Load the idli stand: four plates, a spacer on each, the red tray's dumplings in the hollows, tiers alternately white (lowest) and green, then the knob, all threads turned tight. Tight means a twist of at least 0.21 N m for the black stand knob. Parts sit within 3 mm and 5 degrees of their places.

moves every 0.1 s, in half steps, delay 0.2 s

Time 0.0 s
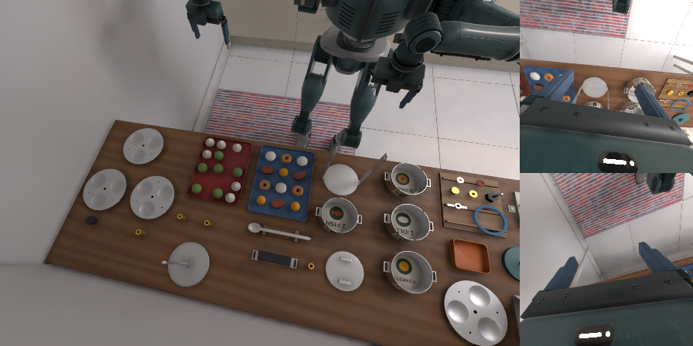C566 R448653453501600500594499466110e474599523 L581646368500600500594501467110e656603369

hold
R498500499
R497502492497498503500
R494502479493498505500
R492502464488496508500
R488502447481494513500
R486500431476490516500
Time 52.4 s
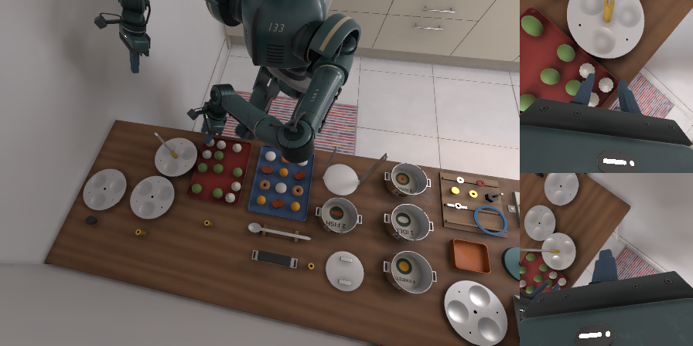C566 R384647413460587470440500580000e397602504 L437689370452586485471500596042e514625326

L499540507e490518505
L498548506e489522506
L499542504
L500530503500500500489
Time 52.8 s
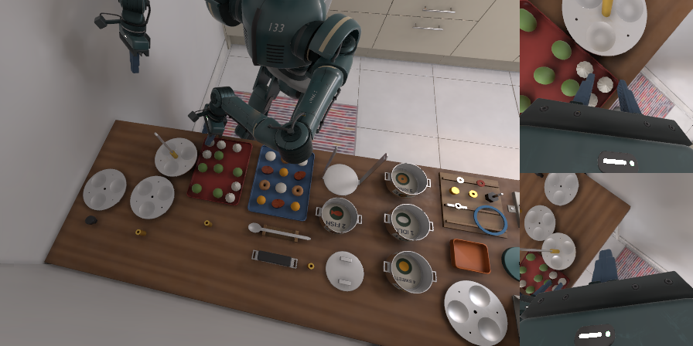C566 R384647413460587470440500580000e397602504 L436694370453587486471500596042e513627326

L500516500
hold
hold
L500498500
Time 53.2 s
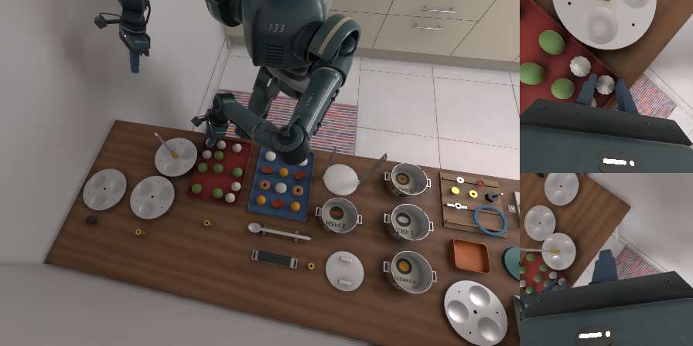C566 R384647413460587470440500580000e397602504 L436701371453587486471500596034e512631327

L500480500
L500460497500502500500
L495440482500510500500
L486432461500520500500
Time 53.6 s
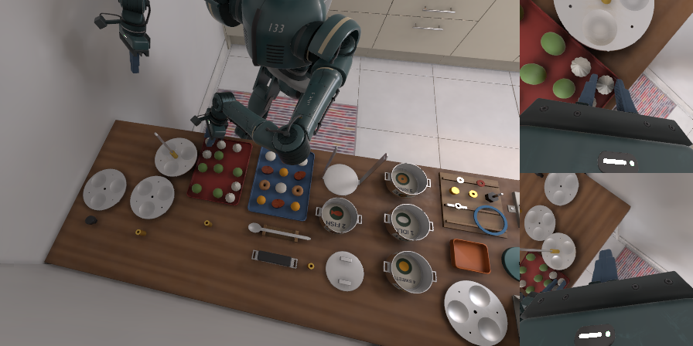C566 R384647413460587470440500580000e397602504 L436698371453587486471500596032e512631327

L474446435500534500500e546456481
L468468416500546500500
L465478406502550501500
L463478406502552501500
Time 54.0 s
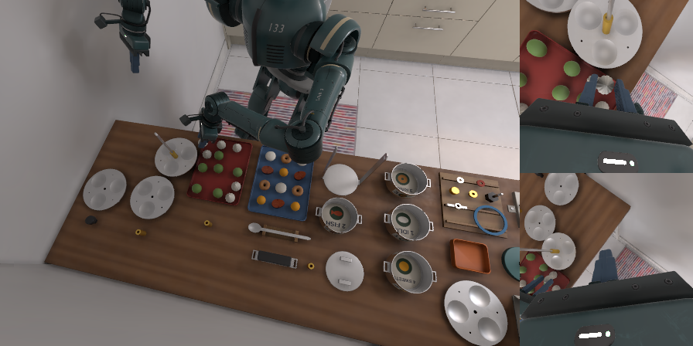C566 R384647413460587470440500580000e397602504 L432687361451587494489500599032e518622324

L453484414500552500500
L441490427500548500500
L425502464500536500500
L419512498499520502500
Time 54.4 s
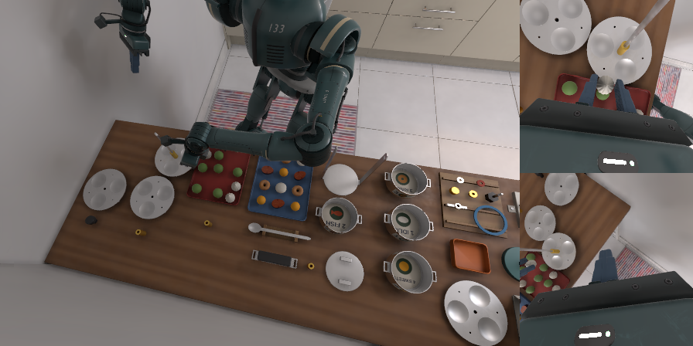C566 R384647413460586470440500580000e397602504 L423683341452587513525499597032e524622322

L430516516
L453512514
L478508510
L493502505
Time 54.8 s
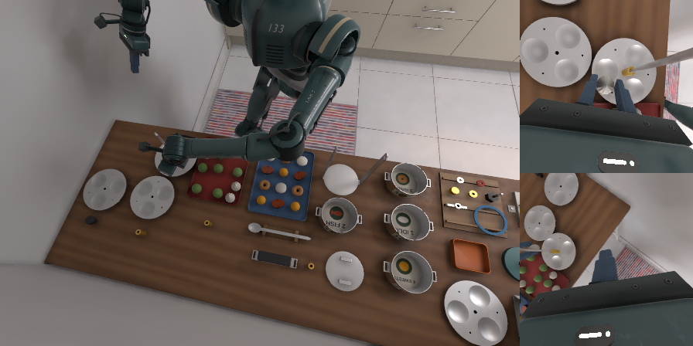C566 R384647413460587470440500580000e397602504 L408685340454587519537499593032e509628328

hold
hold
hold
L492514503
L483528507
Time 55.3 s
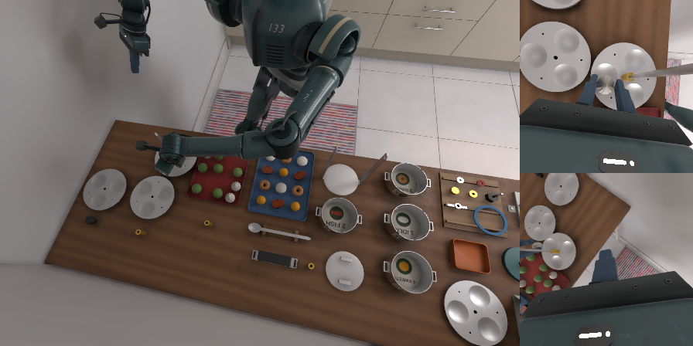C566 R384647413460587470440500580000e397602504 L407685341454587519537500593032e506628330

L478540513
L478542510
L485540508
L495532503500500500508
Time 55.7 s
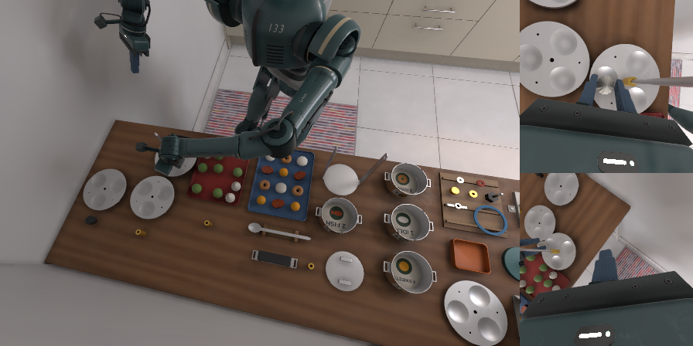C566 R384647413460587470440500580000e397602504 L404690343454587519537500593032e503631332

L500516500
hold
L500500500
hold
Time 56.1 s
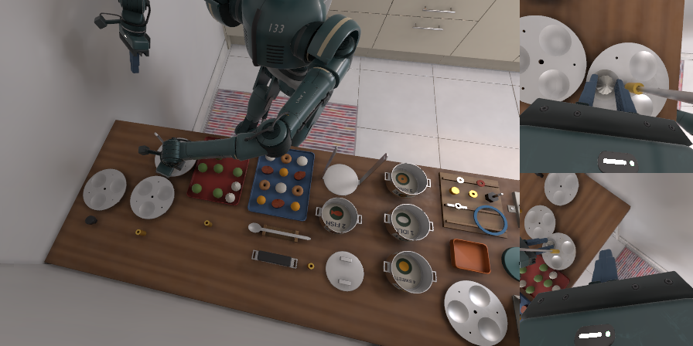C566 R384647413460587470440500580000e397602504 L402697344454587519537500593032e501635334

hold
R501502498500500500540 L500498500
R511510488500500500540 L500482500
R525520474500498500538 L504462498
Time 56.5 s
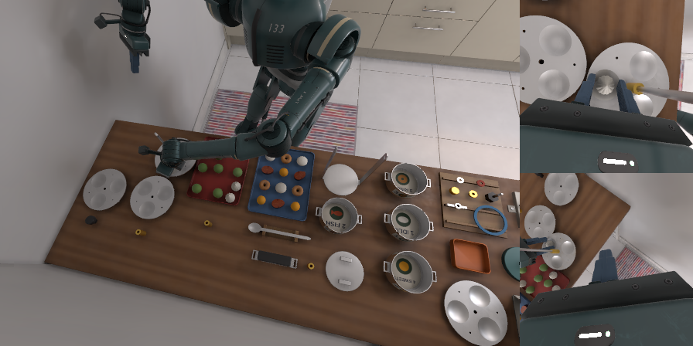C566 R384647413460587470440500580000e397602504 L402697344454587519537500593040e501635334

R541532456500496500500 L521442492500498500500
R553542443500494500500 L541432483500492500500
R561550434500494500500e490468411 L559432475500476500500
R565552432500494500500 L570438468500462500500
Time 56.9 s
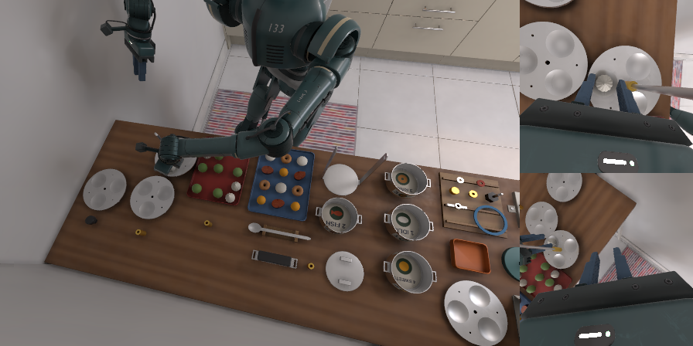C566 R389651408460586469439500579031e396600498 L404690343454587518537500593040e503631332

R566552430500494500500 L574442467500452500500e576432468
R563550431500494500500 L575446470500450500500e571440477
R563552431500492500500 L575444470500448500500e570444484
R565552432500492500500 L576446468501448498500
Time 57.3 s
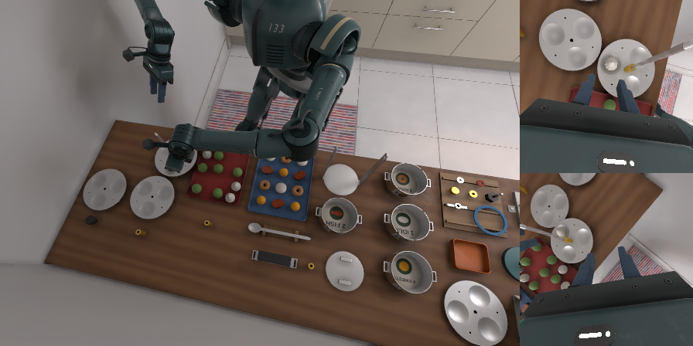C566 R402662393461586468436500577042e394594478 L417676337450587506513500599040e518619324

R566552430498494499500 L577446467501446498500
R563550431498494499500e524518396 L576446468501448498500
R563552431500494500500 L576446468500448500500
R563552431500494500500 L577446469500448500500
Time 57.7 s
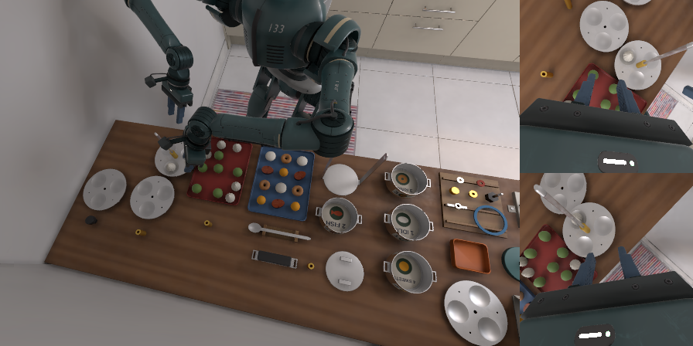C566 R415673378463586466432500574042e396596455 L433664330451586488476500597040e533608321

R560550435500494500500 L573450471501450498500
R556546440500494500500 L568452474500454497500
R542534455500494500500e532524445 L551464481500466497500
R529522470e522512466 L535476488500476500500
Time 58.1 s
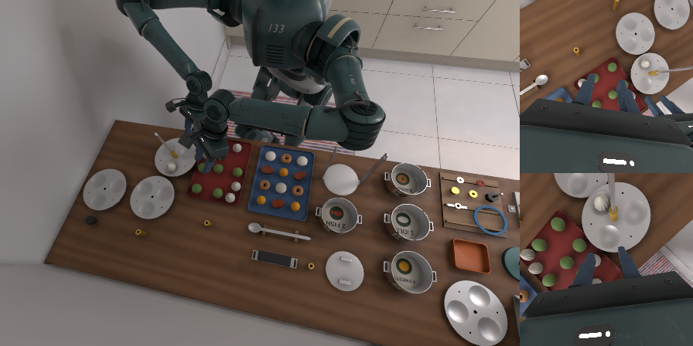C566 R429684364464587465429499571042e403602434 L449653324459586471442499581040e545602322

R512510486498498499500 L517488493500488500500
R504504495
hold
hold
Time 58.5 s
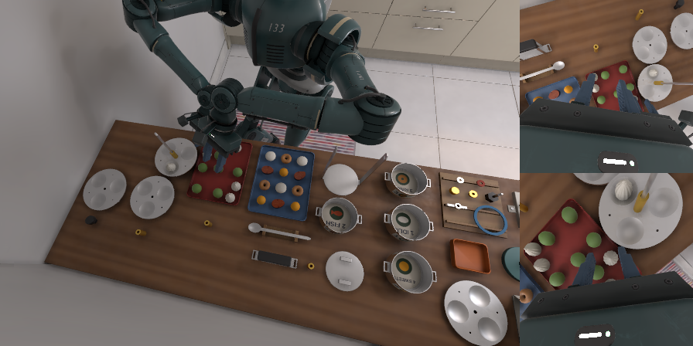C566 R435689357465587464427500569042e408606425 L457647321465586464428500569040e549599322

hold
hold
hold
L497500500
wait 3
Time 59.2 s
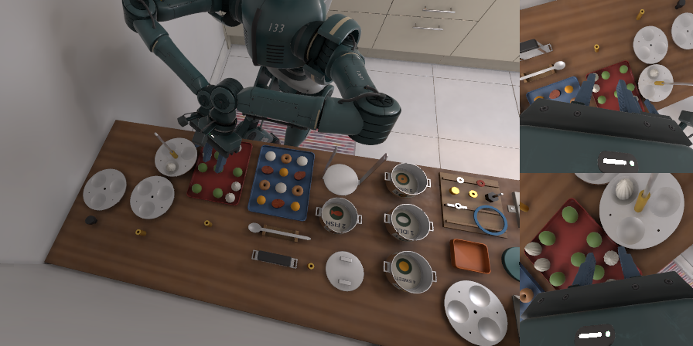C566 R435689357466587463427500568042e408606426 L457647321465587464428500569040e549599322

R500512503
R500528506
R500544506
R499548504
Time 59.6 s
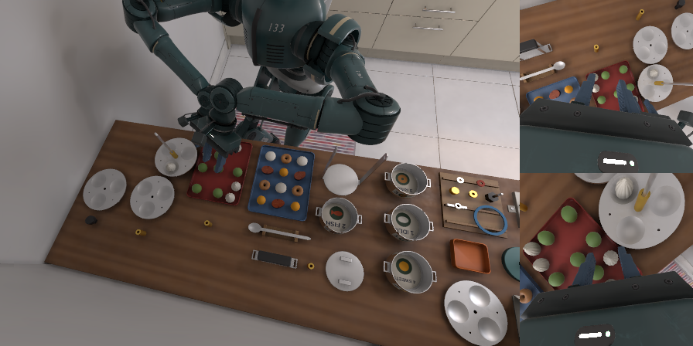C566 R435691357466587464427500569042e408607425 L457647321465587464428500569040e549599322

R499542502
R500532500502500501490
R500516500
hold
